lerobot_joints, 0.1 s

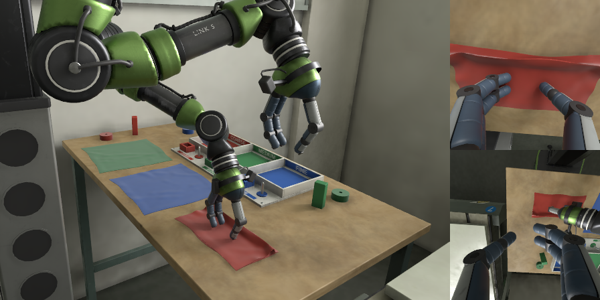R joints 8 -26 135 -38 -94 -116, 299 -320 284, 0 0 -100, -17 98 0, 28, tips 0 -23 145, 12 22 147, -12 22 147. L joints -57 5 62 34 -38 125, 286 -156 21, 0 2 -100, 0 -100 -2, 46, tips 0 32 146, 12 -31 146, -12 -31 146. Torso joints 842. Base. Camera -191 -777 513, 56 75 -35, 81 -59 4
{"right_j1.pos": 7.8, "right_j2.pos": -25.6, "right_j3.pos": 135.0, "right_j4.pos": -38.0, "right_j5.pos": -93.9, "right_j6.pos": -115.8, "right_grip.pos": 22, "right_thumb_x.pos": 0.0, "right_thumb_y.pos": -23.2, "right_thumb_z.pos": 145.3, "right_index_x.pos": 11.5, "right_index_y.pos": 21.7, "right_index_z.pos": 146.8, "right_middle_x.pos": -11.5, "right_middle_y.pos": 22.1, "right_middle_z.pos": 146.6, "left_j1.pos": -56.6, "left_j2.pos": 5.2, "left_j3.pos": 61.9, "left_j4.pos": 33.7, "left_j5.pos": -38.2, "left_j6.pos": 125.3, "left_grip.pos": 36, "left_thumb_x.pos": 0.0, "left_thumb_y.pos": 32.2, "left_thumb_z.pos": 145.6, "left_index_x.pos": 11.5, "left_index_y.pos": -30.8, "left_index_z.pos": 146.3, "left_middle_x.pos": -11.5, "left_middle_y.pos": -30.7, "left_middle_z.pos": 146.4, "t1.pos": 842.2, "forward.pos": 0.0, "left.pos": 0.0, "turn_left.pos": 0.0}

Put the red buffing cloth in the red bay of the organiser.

{"right_j1.pos": 7.9, "right_j2.pos": -25.7, "right_j3.pos": 135.1, "right_j4.pos": -37.9, "right_j5.pos": -93.9, "right_j6.pos": -115.9, "right_grip.pos": 23, "right_thumb_x.pos": 0.0, "right_thumb_y.pos": -23.4, "right_thumb_z.pos": 145.3, "right_index_x.pos": 11.5, "right_index_y.pos": 22.2, "right_index_z.pos": 147.2, "right_middle_x.pos": -11.5, "right_middle_y.pos": 22.4, "right_middle_z.pos": 147.0, "left_j1.pos": -56.6, "left_j2.pos": 5.9, "left_j3.pos": 59.4, "left_j4.pos": 35.0, "left_j5.pos": -36.6, "left_j6.pos": 123.5, "left_grip.pos": 37, "left_thumb_x.pos": 0.0, "left_thumb_y.pos": 32.6, "left_thumb_z.pos": 145.2, "left_index_x.pos": 11.5, "left_index_y.pos": -32.0, "left_index_z.pos": 145.9, "left_middle_x.pos": -11.5, "left_middle_y.pos": -30.8, "left_middle_z.pos": 146.2, "t1.pos": 842.1, "forward.pos": 0.0, "left.pos": 0.0, "turn_left.pos": 0.0}
